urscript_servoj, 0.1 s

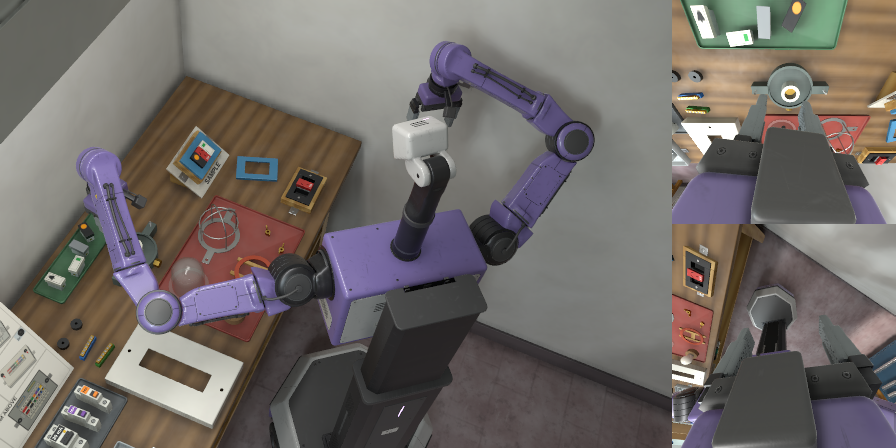R joints 151 46 69 104 3 -132 104, 383 -183 326, 0 0 -100, 0 -100 0, 94. L joints 140 99 67 91 -27 -158 104, 362 604 162, 1 -2 -100, 67 -74 1, 47. Torso joints 648. Base. Camera -673 545 1632, 51 -26 -82, -29 -95 12
servoj([2.6304, 0.8058, 1.2026, 1.8183, 0.0571, -2.2991, 1.8170]) # right
rq_move(0) # right
servoj([2.4376, 1.7255, 1.1779, 1.5914, -0.4671, -2.7662, 1.8113]) # left
rq_move(128) # left
set_torso([0.648])
set_base([0.000, 0.000, 0.0000])

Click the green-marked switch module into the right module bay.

servoj([2.6290, 0.8055, 1.2026, 1.8187, 0.0556, -2.2983, 1.8166]) # right
servoj([2.4651, 1.7211, 1.1284, 1.3484, -0.7450, -2.5933, 1.6087]) # left
